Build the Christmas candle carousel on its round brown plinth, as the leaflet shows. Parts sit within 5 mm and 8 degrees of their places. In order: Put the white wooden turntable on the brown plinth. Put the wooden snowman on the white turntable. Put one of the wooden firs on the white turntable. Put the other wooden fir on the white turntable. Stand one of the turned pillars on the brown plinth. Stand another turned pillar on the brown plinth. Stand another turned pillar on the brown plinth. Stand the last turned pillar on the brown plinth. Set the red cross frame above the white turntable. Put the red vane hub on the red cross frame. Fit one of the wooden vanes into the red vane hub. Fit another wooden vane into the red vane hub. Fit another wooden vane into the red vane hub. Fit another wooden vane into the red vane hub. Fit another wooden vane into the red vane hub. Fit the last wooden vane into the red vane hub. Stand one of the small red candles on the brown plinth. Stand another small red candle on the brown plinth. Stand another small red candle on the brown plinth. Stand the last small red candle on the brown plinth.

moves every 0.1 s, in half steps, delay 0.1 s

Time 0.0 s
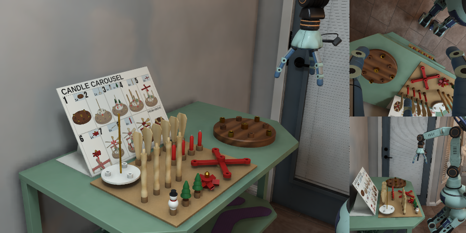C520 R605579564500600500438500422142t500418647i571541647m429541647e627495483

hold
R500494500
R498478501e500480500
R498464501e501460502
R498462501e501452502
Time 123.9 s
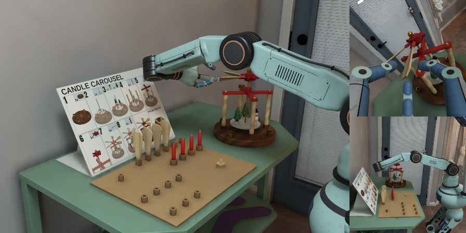C520 R534590609583529547499586449044t500470646i526515646m474515647e550546530

R469492466488490560500
R466510446487490561500
R465522430487490561500
R463532419485490562500
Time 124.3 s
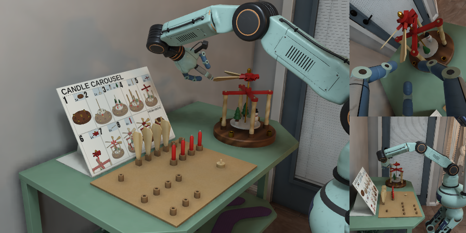C520 R527589602563561548472576441044t500470646i526515646m474515647e556529524

R463540412484492560500
R460546412486490559500
R457550414487490561500
R452552421485490562500
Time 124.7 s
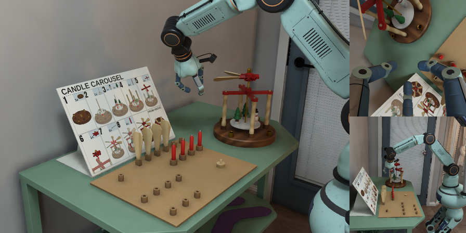C520 R518599584527585545448552432044t500470646i526515646m474515647e568511513

R444554431484490560500
R436554444486490556500
R431556459487490554500
R442552480491492541500
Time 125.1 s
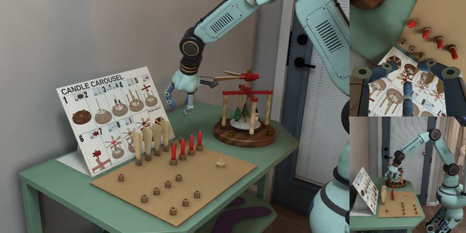C520 R503612567479592534437514423044t500470646i526515646m474515647e575504508

R463544502497496521500
R482532509498498508500
R494516506
hold
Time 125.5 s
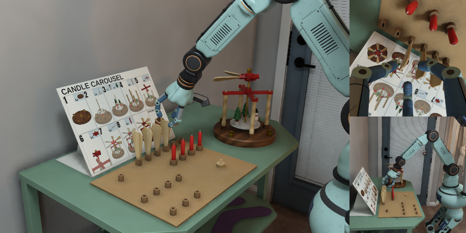C520 R496619566465589531438503422044t500470646i526515646m474515647e572507511

hold
R496512505t500504500i496498500m504498500
R490524511502500499500
R490532514t500504500i496498500m504497500
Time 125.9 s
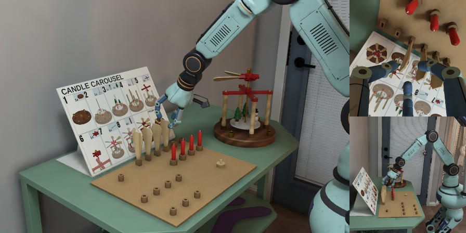C520 R495621567465588531438503422040t500472646i524514646m476514647e570509512

R490530514t500504500i496498500m504497500
R493524512t500504500i496498500m504497500
R494518509t500504500i496498500m504498500
Rt500504500i496498500m505498500
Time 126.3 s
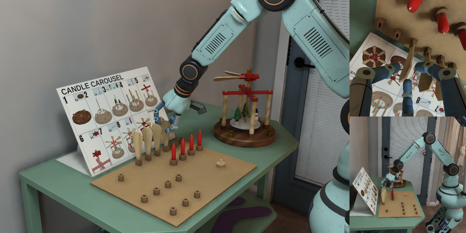C520 R493627569465588531438503422031t500476646i520512646m480511647e568512515

Rt500504500i496497500m505498500
Rt500504500i496497500m505497500
Rt500504500i496497500m505497500
Rt500504500i496498500m505497500
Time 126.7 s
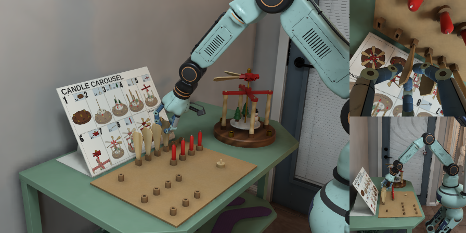C520 R493628570465588531438503422019t500482646i515508647m486508647e567513515

Rt500504500i496498500m505497500
Rt500504500i495498500m505497500
Rt500504500i495498500m505497500
Rt500504500i495497500m505497500
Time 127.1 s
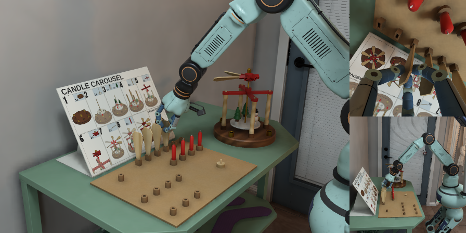C520 R493628570465588531438503422008t500487646i510506647m491505647e567513515

Rt500499500i495497500m501499499
R500498500t500499500i495496500
R500482500t500505498i495497497m506496496
R503464501502498499500t500510496i491494493m512493494
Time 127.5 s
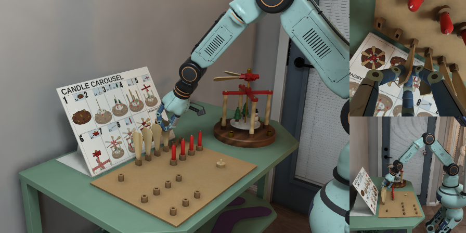C520 R493628570465588531438503422005t500486647i507504648m492504647e567513515

R515450502510494489500t500513494i487492490m516491491
R532446506518488477500m515491491
R544452510526484467500
R556462514532480461500
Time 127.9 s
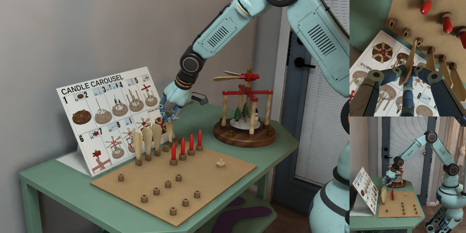C520 R498617571473589538444518419001t500488647i506503647m495503646e572506510

R563472517534480457500
R570474520536478456500
R572476520538478455500
R575478521536480456500
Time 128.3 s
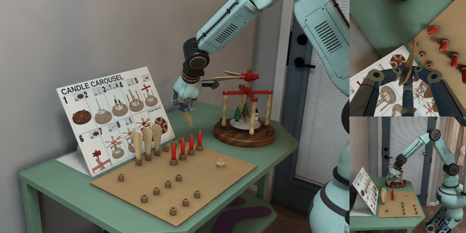C520 R512610576492582557468552421001t500488647i506503647m495503646e575503506

R581480522538480455500
R585484522536480456500
R582482517537478457500
R580480510537478457500
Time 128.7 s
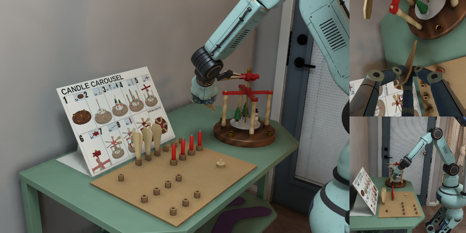C520 R530605581505564577501577436001t500488647i506503647m495503646e578500504

R578478503536478456500
R572476494537480457500
R572474490538480459500
R565474490533480462500
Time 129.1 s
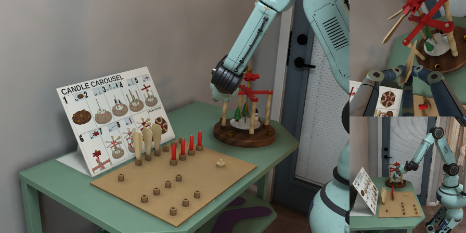C520 R547599581507538592536586463001t500488647i506503647m495503646e579500504

R548482505520488475500
R530494521510496489500
R515500519
hold
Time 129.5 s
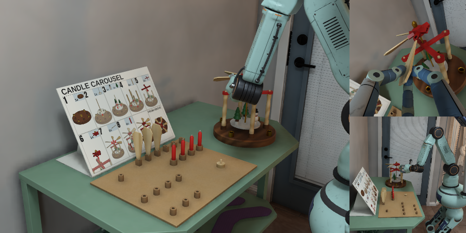C520 R555596583503524597551583477001t500488647i506503647m495503646e580500505

hold
hold
R502498511499500506500
R505494518496498509500
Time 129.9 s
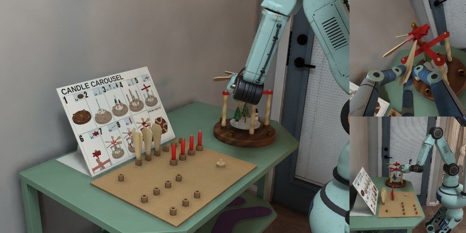C520 R556596584504524597551583477001t500488647i506503647m495503646e580500506

R510494522
R512498523
R511502524498500501500
R510502522
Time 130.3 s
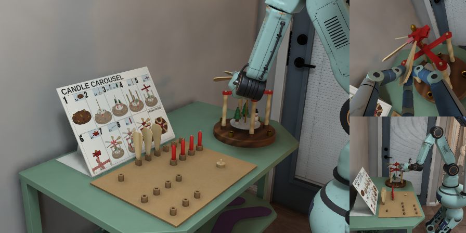C520 R558595588502526597548585476001t500488647i506503647m495503646e583499507

R508500512
hold
hold
hold
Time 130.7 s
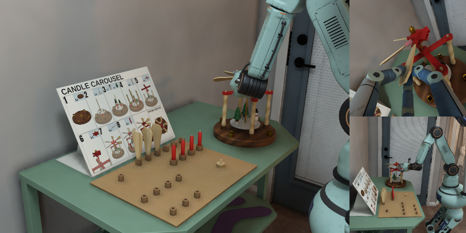C520 R559595591502526596547585476001t500488647i506503647m495503646e584499508

R488500508502512499500
R476500515502524499500
R464502521502534499500
R458504527503544498500
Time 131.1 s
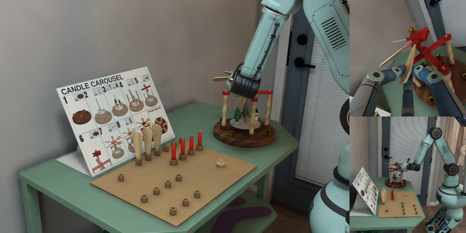C520 R557595593510526596545585473001t500488647i506503647m495503646e580501509

R457506532503548498500
R462504536503548498500
R466504540503548498500
R469504544503548498500
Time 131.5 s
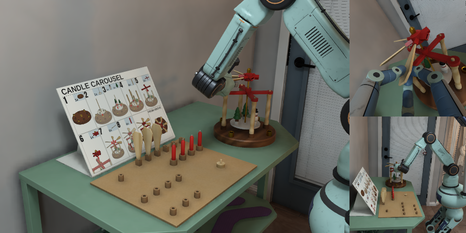C520 R548596600547523585533585459001t500488647i506503647m495503646e564517517

R471504547503546498500
R475504549502546496500
R484502548502544496500
R489502545503538498500
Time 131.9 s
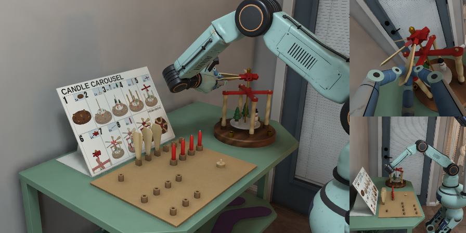C520 R544597608572521567521585451001t500488647i506503647m495503646e556532525

R491502539503532498500
R494502528502524499500
R498500515502512499500
hold
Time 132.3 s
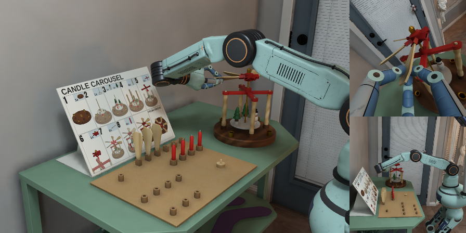C520 R542598616587520545508585447001t500488647i506503647m495503646e551556535

hold
hold
Rt500509496i490494494m511493494
R500502500t500503499i497498498m504498498
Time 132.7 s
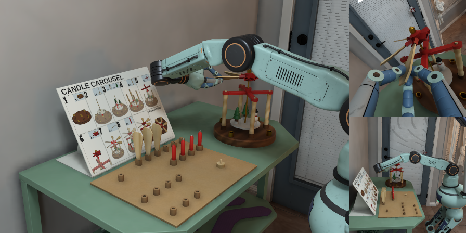C520 R542597616587519545508585448001t500488647i506503647m495503646e551556535

Rt500499500i501501500m499500500
Rt500497500i503502500m497502500
Rt500495499i504502499m496502499
Rt500483499i514508499m483509499
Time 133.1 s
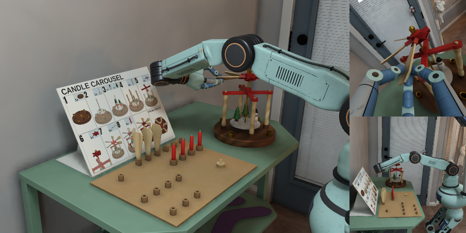C520 R542597616587519546509585448006t500486647i509505647m493505647e551556535

Rt500482500i517510500m480511500
Rt500489500m484508500
hold
R499500498t500501500
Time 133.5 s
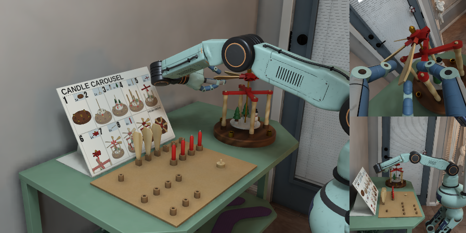C520 R542597616587519546508585448042t500469647i524514647m475514646e551556535

R492496488
R484492475
R471478466498500508500
R459462465496498519500
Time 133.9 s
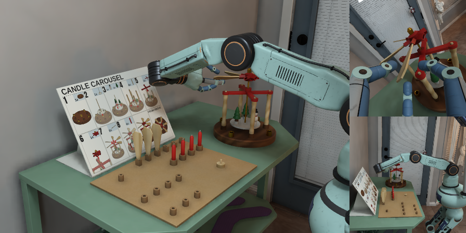C520 R539595611586521546507585448044t500470647i526515647m474515646e550553533

R453456471494494535500
R453460478491492549500
R453480468488492555500
R451504449489492557500
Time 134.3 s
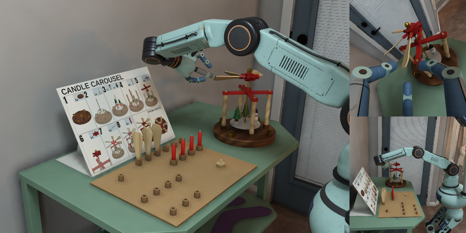C520 R528589605572550548483580442044t500470647i526515647m474515646e552538526

R447526427489492557500
R446540416488492555500
R446548411488494552500
R443552411488494555500
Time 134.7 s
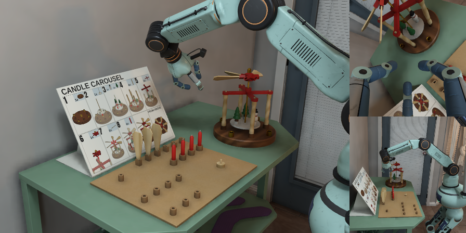C520 R517596590547575547460565435044t500470647i526515647m474515646e557524519

R442552413486492556500
R442548416487492558500
R442544421488492560500
R442540428487490558500
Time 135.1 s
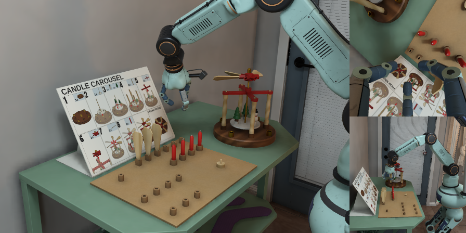C520 R502609569504591540440535428044t500470647i526515647m474515646e567509508

R444538438488490555500
R447538446488490555500
R457538466491494541500
R474534493497496521500
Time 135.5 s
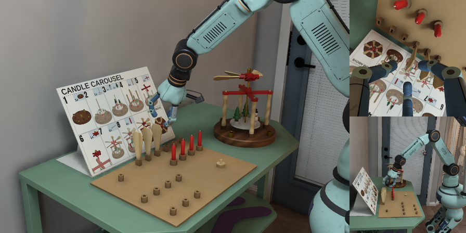C520 R491616557471590533437508423044t500470647i526515647m474515646e570506506

R486526504
hold
hold
hold
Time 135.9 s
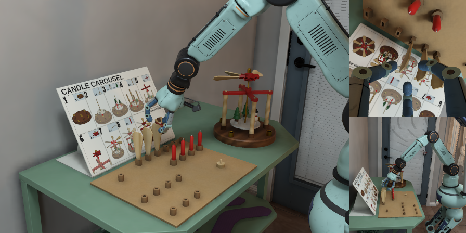C520 R488620557465588532438504422044t500470647i526515647m474515646e568508508

R499512506498500501500t500505500i495497500m504498500
R495524510
R493530514t500505500
R491528513t500505500i495497500m504498500
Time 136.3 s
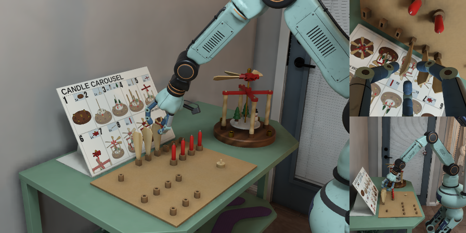C520 R488623559465588531438503422036t500474647i522513647m476513646e567509509

R492522510t500505500i495497500
R495518508t500505500m504498500
R498510504t500505500i495497500m504498500
Rt500505500i495497500
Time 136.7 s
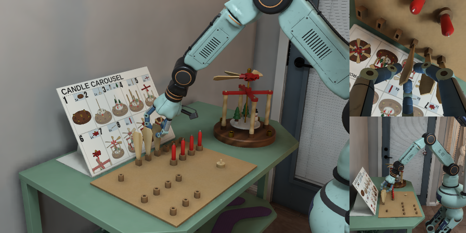C520 R486628561465588531438503422025t500481647i517510647m481511646e564513511

Rt500505500i495497500m504498500
Rt500505500i495497500
Rt500505500i495497500m504498500
Rt500505500i495497500m504498500
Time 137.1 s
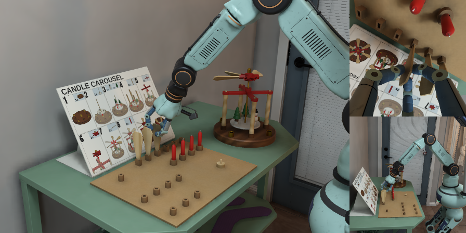C520 R486628561465588531438503422014t500487647i512507647m484509646e564513511

Rt500505500i495497500
Rt500500499i499499499m504498500
Rt500499499m504498500
Rm504497500
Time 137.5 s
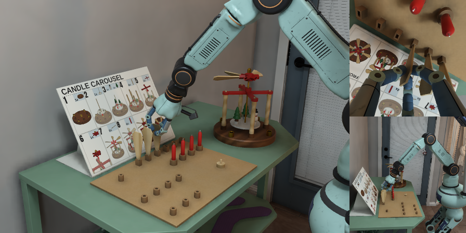C520 R486628561465588531438503422008t500488647i509506647m488507647e564513511

Rm504497500
Rm504497500
Rm505497500
Rm501499500
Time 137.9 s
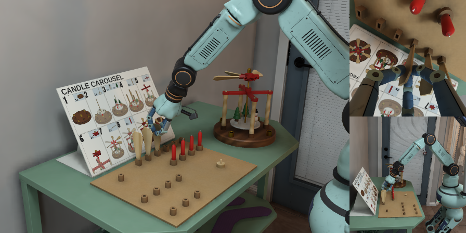C520 R486628561465588531438503422006t500487647i509506647m492505647e564513511

Rt500505498i494496497m505497497
Rt500509496i489494494m509494493
Rt500512494i487492492m512492491
R500496500
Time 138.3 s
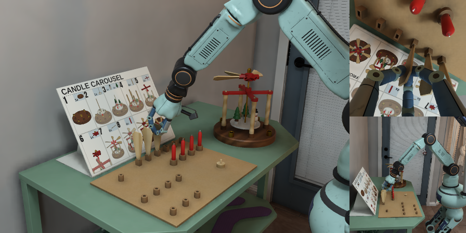C520 R486628561465588531438503422002t500489646i507504646m494504646e564513511

R500482500i488493492
R503466501502500499500
R520456506510494489500
R543456511519488478500i489493493m512492492
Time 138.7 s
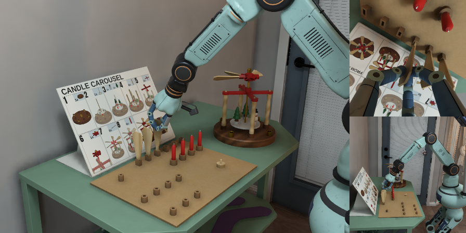C520 R487623561466588532438504421001t500489646i506504645m494504646e565511510

R563466517526484467500
R576480523532482461500
R583482530534480457500
R586478535536478456500
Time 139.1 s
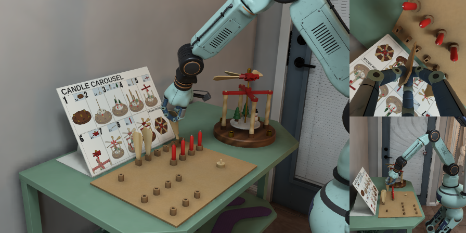C520 R501616566482587547453534418001t500489646i506504645m494504646e571506507

R589474538536478456500
R590472540536480456500
R589470536536480456500
R586466531537480457500
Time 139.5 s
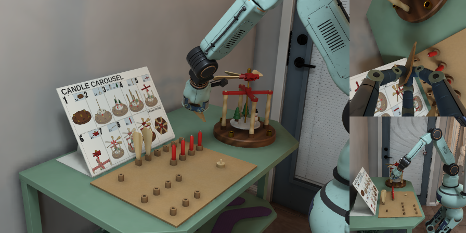C520 R521610575499574567483566427001t500489646i506504645m494504646e575502505

R581466522535480459500
R581466515536480456500
R575466506536480456500
R570466503534480457500
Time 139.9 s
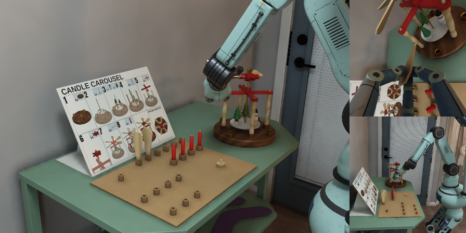C520 R539602580507553585517583447001t500489646i506504645m494504646e580499503

R569468501534482460500
R567472505531484463500
R547482515520488475500
R527494523508496490500
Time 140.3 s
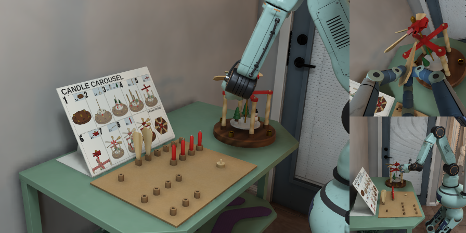C520 R553594581506530595546584471001t500489646i506504645m494504646e582498502

R514500517
R504502507
hold
hold
R501496509501498502500
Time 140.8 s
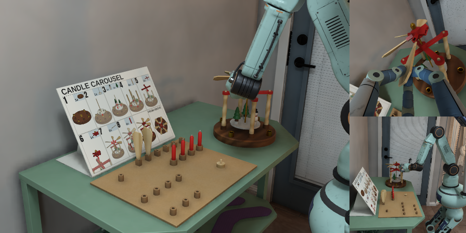C520 R556594584506528596548583473001t500489646i506504645m494504646e583498504

R505494518502498503500
R511496524
R512500526
R512500523
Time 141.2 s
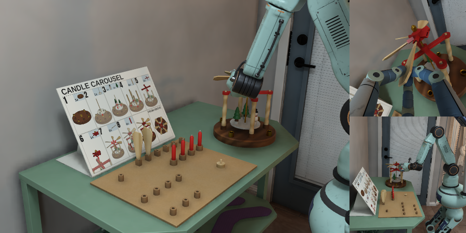C520 R557593588505527596547584474001t500489646i506504645m494504646e584498506

R511500521
R508500512
hold
R500500500
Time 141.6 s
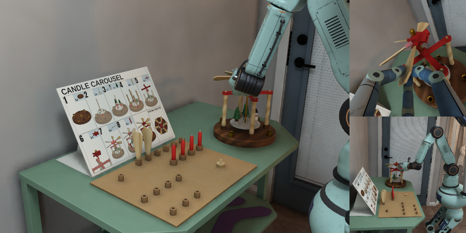C520 R559593592505527596547584474001t500489646i506504645m494504646e584498507

hold
hold
hold
R487500509502514499500
R470502517502528499500
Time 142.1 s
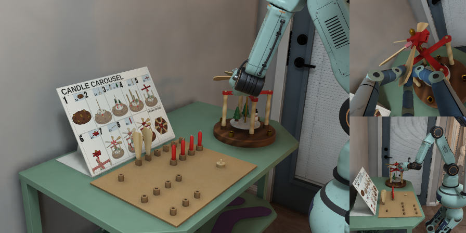C520 R559593592506527596547584474001t500489646i506504645m494504646e584498507

R455506526502542499500
R452506536502552496500
R453506542502556496500
R460506545502556496500
